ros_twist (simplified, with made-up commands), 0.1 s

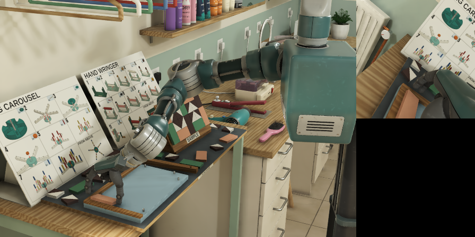R 578 26 929, 15 -4 -99, 93 -33 15, 79, tips 15 -1 124, 24 93 125, 7 94 126, -10 40 66, -22 39 59. Base. Camera 245 1249 1609, 10 -93 -34, -99 -11 1

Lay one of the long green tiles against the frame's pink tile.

twist: {linear: {x: -0.011, y: 0.007, z: 0.006}, angular: {x: 0.00, y: 0.00, z: 0.00}}
gripper: {position: 0.076}
thumb: {thumb_x: 0.001, thumb_y: 0.011, thumb_z: 0.000}
index: {index_x: 0.000, index_y: 0.000, index_z: 0.000}
middle: {middle_x: 0.000, middle_y: 0.000, middle_z: 0.000}
ring: {ring_x: 0.000, ring_y: 0.000, ring_z: 0.000}
little: {little_x: 0.000, little_y: 0.000, little_z: 0.000}
cmd_vel: {linear: {x: 0.000, y: 0.000}, angular: {z: 0.00}}
